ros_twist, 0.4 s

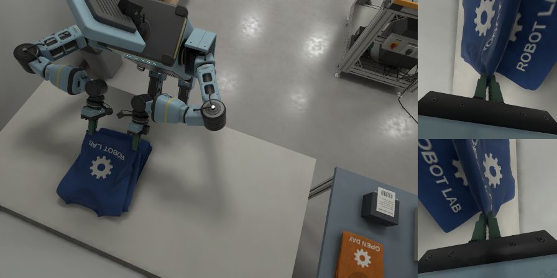R 526 -108 134, 70 -1 -72, 72 0 70, 7. L 526 109 133, 69 0 -72, -72 0 -69, 7. Base. Camera 843 524 1159, -41 -10 -91, -32 95 4

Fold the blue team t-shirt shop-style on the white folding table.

right_twist: {linear: {x: -0.063, y: -0.002, z: -0.073}, angular: {x: 0.00, y: 0.04, z: 0.00}}
right_gripper: {position: 0.006}
left_twist: {linear: {x: -0.065, y: 0.001, z: -0.074}, angular: {x: 0.00, y: 0.04, z: 0.00}}
left_gripper: {position: 0.006}
cmd_vel: {linear: {x: 0.000, y: 0.000}, angular: {z: 0.000}}
